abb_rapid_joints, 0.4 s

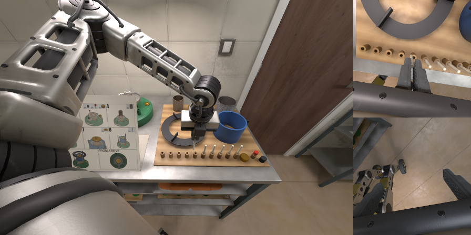R joints 138 103 -115 134 -81 113 -145, 250 -380 213, 0 0 -100, 0 -100 0, 110. L joints 118 34 -123 121 -88 68 112, 387 142 135, 15 9 -99, 50 -86 0, 6. Torso joints 457. Base. Head 33 41. Camera 111 45 478, 63 41 -66, 54 -84 0
T_ROB_R: MoveAbsJ [138.5,103.1,-115.2,134.3,-81.1,112.8,-144.6], vmax, fine, tool0;
T_ROB_R: g_MoveTo 110.0;
T_ROB_L: MoveAbsJ [117.9,34.3,-123.4,121.3,-87.8,67.9,111.8], vmax, fine, tool0;
T_ROB_L: g_MoveTo 6.1;
Set_torso [456.7];
Set_base [0.0,0.0,0.0];
Set_head [33.0,41.1];

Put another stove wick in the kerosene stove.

T_ROB_R: MoveAbsJ [138.4,103.1,-115.3,134.4,-81.2,112.7,-144.6], vmax, fine, tool0;
T_ROB_L: MoveAbsJ [124.5,50.5,-125.5,119.9,-84.8,74.5,99.7], vmax, fine, tool0;
T_ROB_L: g_MoveTo 5.8;
Set_torso [457.6];
